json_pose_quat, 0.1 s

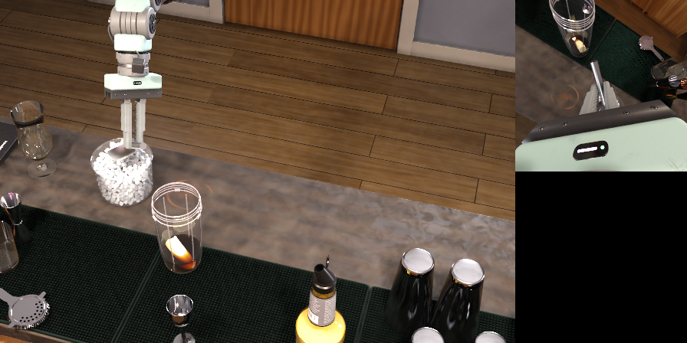R 750 -142 196, 51 8 -86, 60 -75 29, 14. Base. Camera 1928 438 1361, -69 -18 -70, -24 97 -1
{"arm": {"position": [0.750, -0.142, 0.196], "rotation": [0.057, 0.897, 0.351, 0.261], "gripper": 0.014}, "base": [0.000, 0.000, 0.000]}

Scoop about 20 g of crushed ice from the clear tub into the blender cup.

{"arm": {"position": [0.757, -0.134, 0.188], "rotation": [0.097, 0.905, 0.371, 0.183], "gripper": 0.000}}
